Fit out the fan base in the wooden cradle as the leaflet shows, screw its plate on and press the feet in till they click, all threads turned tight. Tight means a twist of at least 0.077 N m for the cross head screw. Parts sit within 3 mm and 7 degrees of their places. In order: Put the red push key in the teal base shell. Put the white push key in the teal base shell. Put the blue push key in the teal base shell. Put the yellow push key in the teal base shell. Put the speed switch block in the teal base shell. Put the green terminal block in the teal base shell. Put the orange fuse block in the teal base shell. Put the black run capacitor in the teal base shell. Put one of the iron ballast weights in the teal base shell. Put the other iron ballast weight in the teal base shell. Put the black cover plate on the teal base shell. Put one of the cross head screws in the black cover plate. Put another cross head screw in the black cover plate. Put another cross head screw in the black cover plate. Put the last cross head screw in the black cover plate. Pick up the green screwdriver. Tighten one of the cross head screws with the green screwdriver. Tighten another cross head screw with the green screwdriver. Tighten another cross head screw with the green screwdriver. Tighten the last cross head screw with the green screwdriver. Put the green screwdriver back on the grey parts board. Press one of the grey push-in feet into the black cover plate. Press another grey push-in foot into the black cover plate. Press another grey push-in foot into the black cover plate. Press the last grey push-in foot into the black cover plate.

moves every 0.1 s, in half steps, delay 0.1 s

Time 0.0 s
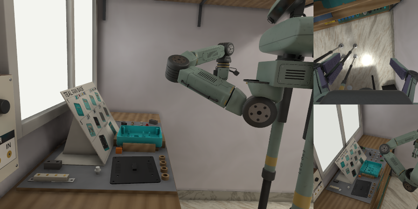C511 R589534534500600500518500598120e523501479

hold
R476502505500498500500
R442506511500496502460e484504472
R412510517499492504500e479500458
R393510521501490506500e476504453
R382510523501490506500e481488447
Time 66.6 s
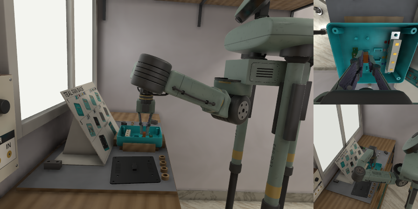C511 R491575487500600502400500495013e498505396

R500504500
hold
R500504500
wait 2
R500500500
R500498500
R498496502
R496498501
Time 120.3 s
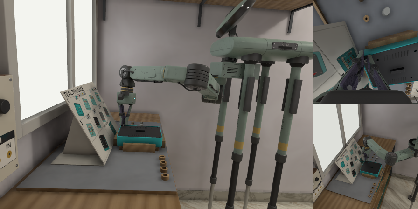C511 R465571506494599490590500456008e545511463

R501500494500612500500
R499500494500614500500
R497500493500616500500
R495500495500614502500
R495500495500614502500
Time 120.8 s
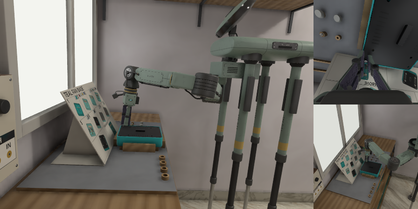C511 R466571503489599499507500400008e551518459

R493500496502616502500
R490500498502614502500
R490500498502616502500e483534502
R490500500502616500500
R489500502500614500500
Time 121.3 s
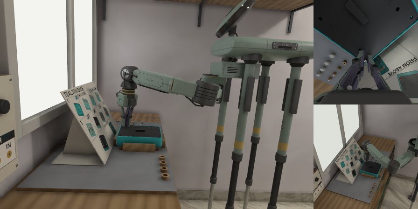C511 R465571501494599510416500445008e549525459

R491500504502616500500
R490500506502616500500
R492500508502616500500e468488515
R494500509502614500500e474474515
R496500509500616500500e478462516
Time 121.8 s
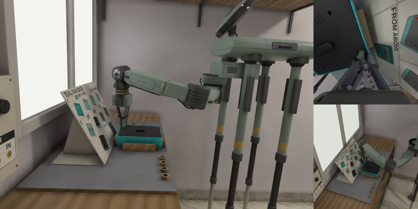C511 R462571501505599510411500546008e541524462

R496500509500616500500e474474517
R495500511500616500500e478466517
R498500510500614498500e484468515
R500500508500614498500
R503500507500606498500
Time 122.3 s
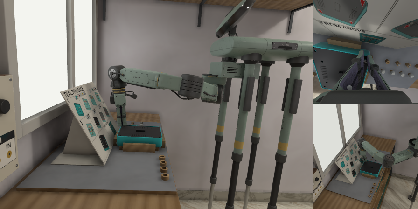C511 R461571504512599500498500600008e536517466

R503500505500566500500
R502500502500524500500
hold
hold
R500500500500500500512
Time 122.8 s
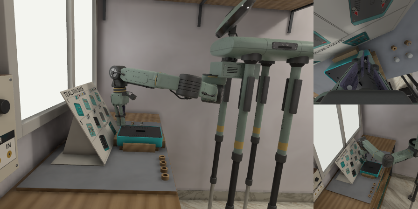C511 R461571504511599496537500593008e535518466

hold
hold
hold
R500494500500496500500
R502472502498480502500
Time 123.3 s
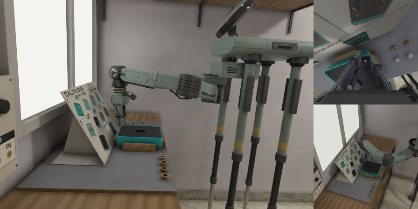C511 R462571504511599496536500593020e535518466

R501452504497462503500
R504456517497448505500
R509476533495436505500
R510496545495426505500
R511512550497422505500
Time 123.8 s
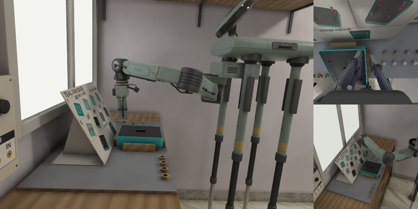C511 R463563511508600496486505599020e536511468

R511516552496418507500
R511514550496418507500
R511510550497420505500
R513510550499418506500
R513508550499416506500
